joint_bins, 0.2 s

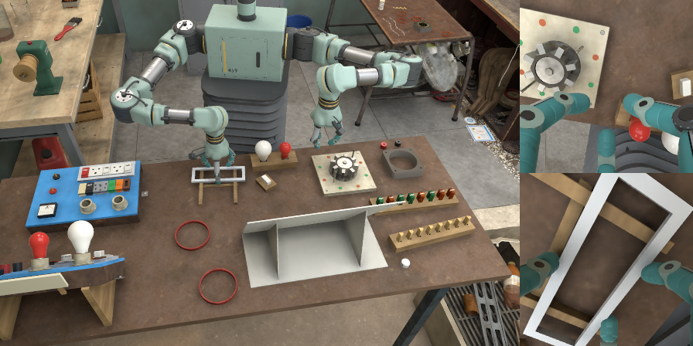R joints 81 24 -96 119 -135 104 53, 389 -60 824, 0 0 -100, -99 -17 0, 77, tips 0 -55 147, 34 24 146, -35 24 146. L joints 104 61 -87 123 -119 124 -13, 388 294 1005, -2 0 -100, 83 -55 -2, 36, tips 0 26 147, 23 -13 147, -23 -13 147. Torso joints 321. Base. Camera 1386 199 1903, -68 -7 -73, -11 99 1

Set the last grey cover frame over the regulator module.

130 129 139 130 129 142 161 111 128 129 128 128 126 128 127 126 128 128 128 128 128 128 128 128 65 128 128 128 128 128 128 128 128 128 128 128 128 128
